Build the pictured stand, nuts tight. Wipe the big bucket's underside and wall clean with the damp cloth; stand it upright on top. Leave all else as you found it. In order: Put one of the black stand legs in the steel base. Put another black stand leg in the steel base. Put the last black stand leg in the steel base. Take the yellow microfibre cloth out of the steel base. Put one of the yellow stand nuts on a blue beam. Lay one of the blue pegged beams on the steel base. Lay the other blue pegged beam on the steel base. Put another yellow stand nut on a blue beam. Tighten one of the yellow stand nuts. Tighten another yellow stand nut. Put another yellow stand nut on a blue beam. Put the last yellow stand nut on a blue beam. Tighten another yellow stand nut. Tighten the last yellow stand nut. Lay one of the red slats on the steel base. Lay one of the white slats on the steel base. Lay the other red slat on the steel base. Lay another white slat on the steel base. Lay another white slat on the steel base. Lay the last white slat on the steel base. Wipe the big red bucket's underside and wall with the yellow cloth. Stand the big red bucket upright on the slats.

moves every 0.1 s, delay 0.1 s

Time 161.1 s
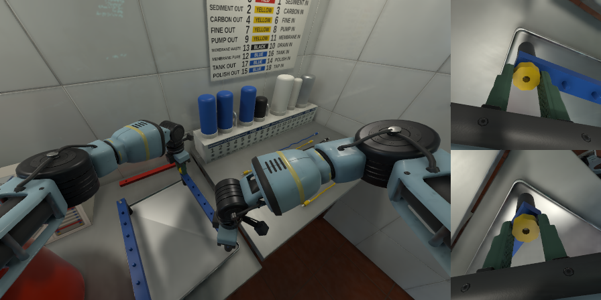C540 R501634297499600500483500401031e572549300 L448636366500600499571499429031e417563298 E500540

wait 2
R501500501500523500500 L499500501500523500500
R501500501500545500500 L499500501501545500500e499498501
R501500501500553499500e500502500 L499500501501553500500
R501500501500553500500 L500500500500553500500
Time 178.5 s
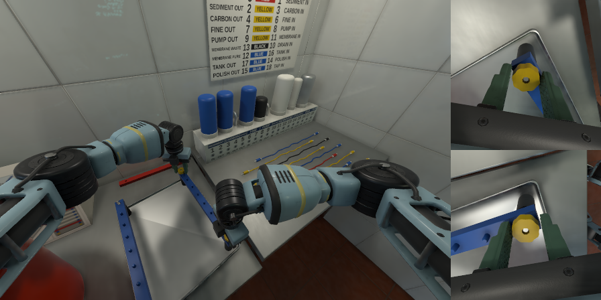C540 R501635297499600501546501411041e578570297 L447636365500600499599500486041e416564298 E500540

hold
R500501500
hold
R500500500
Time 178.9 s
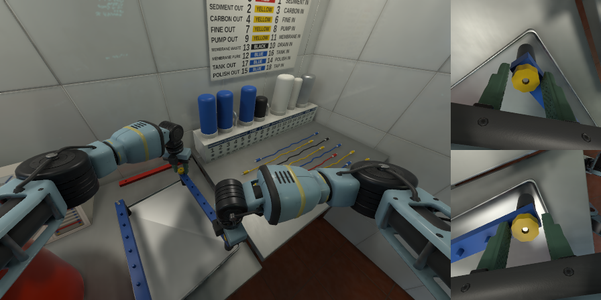C540 R501635297500600501541501409040e578571297 L447636365500600499598500481041e417564298 E500540

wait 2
R500500500500477500500 L500500500500478500500
R500500501500455500500 L499500500500455500500
R500500501500448500500e499487503 L499500500500448500500e499498500
R500499501500447500500 L499500500500447501500
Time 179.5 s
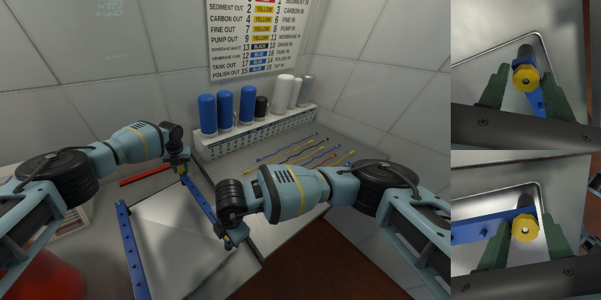C540 R501635297500600501569501428040e577569297 L446636366500600499599500514041e416564297 E500540

R500500501500448500500 L500499500500447501500
R500500500500448500500 L500500499500447500500
R500500500500446500500 L500500500500447500500e499498500
R500499500500447500500 L499500500500448500500
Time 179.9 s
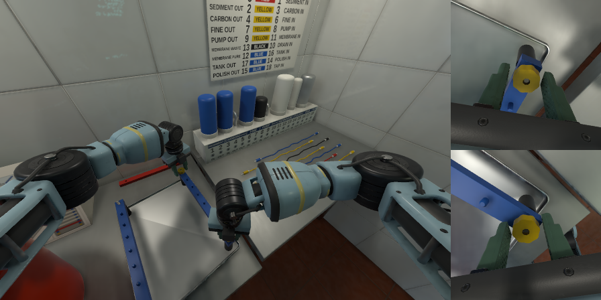C540 R501635298499600500600501500040e577565298 L446636365500600499558501582041e416564297 E500540

R501500500500447500500e498489502 L500499500500447500500
R500500500501447500500 L500500500499447500500
R500500500501447500500 L500500500499447500500
R500500500500447500500 L500500500500446501500e501498500
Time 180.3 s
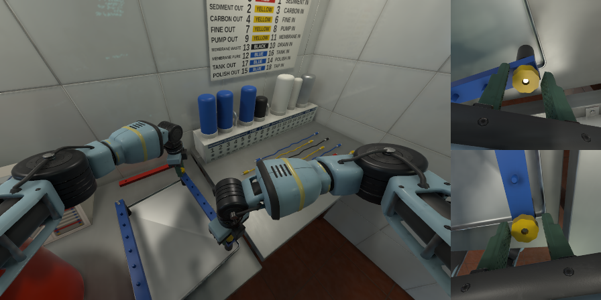C540 R501635298499600501569500572040e576560299 L446636365500600499482501598041e416564297 E500540

R500499500500447500500 L500500500500447501500
R500500500500446500500 L500500500500447500500
R500501500500446500500e497492501 L500501500500446500500e500499500
R500500501500447500500 L500499500500446500500
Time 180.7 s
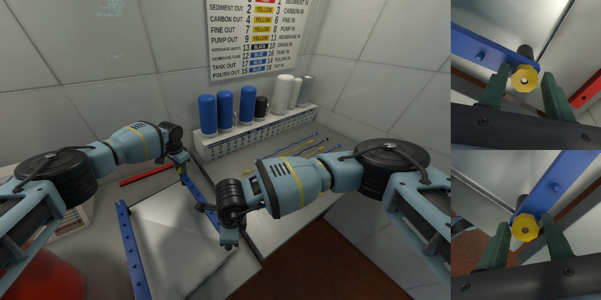C540 R501635298499600501506499600040e575558300 L446636366500600499422500563041e416564298 E500540

R500499500500447500500 L500499500500447500500
R500500499500447500500 L500501500500447500500
R500500500500447500500 L500500500500447500500e500498501
R500500500501448500500 L500500500499448500500
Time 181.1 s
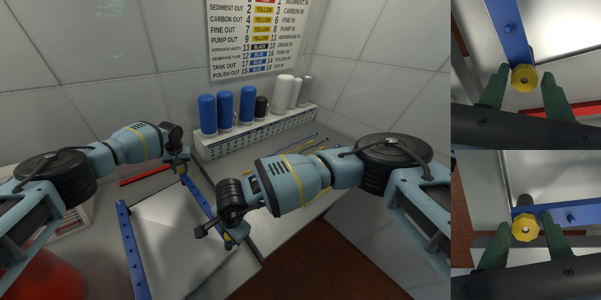C540 R501635298499600501424499565040e574555300 L446636366500600499403500476041e416564297 E500540

R500500500501447500500e496491501 L500499500500447500500
R500500500500447499500 L501500500500447500500
R500499501500448499500 L500500500500448500500e500498500
R500500500500447500500 L500500500500447500500
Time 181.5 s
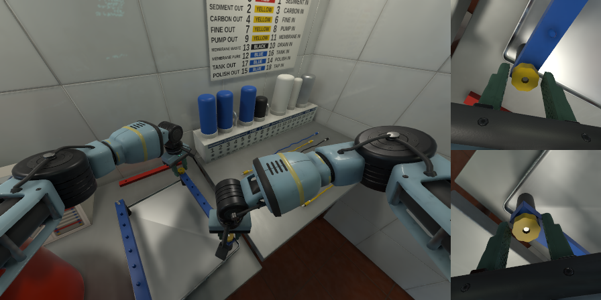C540 R501635298499600501400499500040e573552300 L446636365500600499442499419041e416564297 E500540

R500500500500447500500 L500499500500447501500
R500500500500447500500 L500501499499447500500
R500500500500446500500 L500500500500446500500e500498501
R500500500500450500482 L499500501500451501481
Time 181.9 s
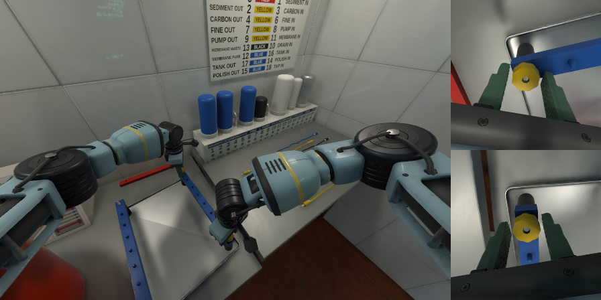C540 R501635298499600501438500421040e572550300 L446636365500600499529499404041e416564298 E500540

R500500500500469500500 L500499501500469500500
R501500500500488500500 L500500500500487500500
hold
hold
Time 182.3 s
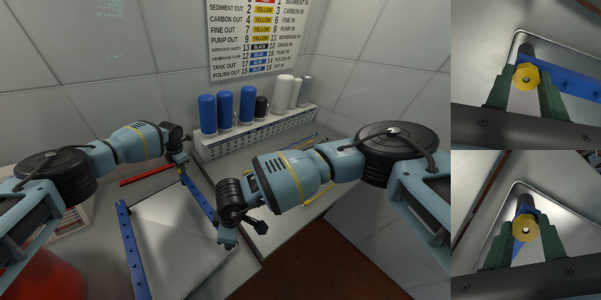C540 R501635298499600500483500401031e572550300 L446636365500600499571499429031e416563298 E500540

hold
hold
R501500500500523500500e499498500 L499501501500523500500
R501500500500545500500 L499501501500545500500
R501500500500553500500 L500501500500553500500
